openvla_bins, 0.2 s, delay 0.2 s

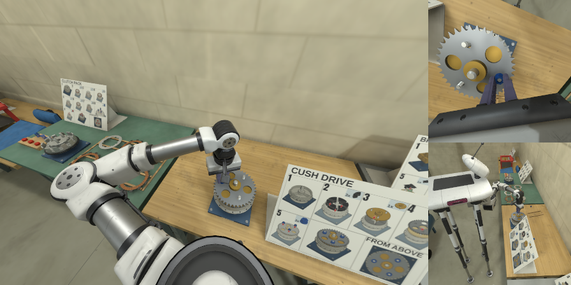R 31 141 551, 0 73 68, -97 16 -17, 16. Base. Camera 1468, 0 -73 -68

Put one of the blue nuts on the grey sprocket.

128 128 128 128 174 173 72 128 128 128
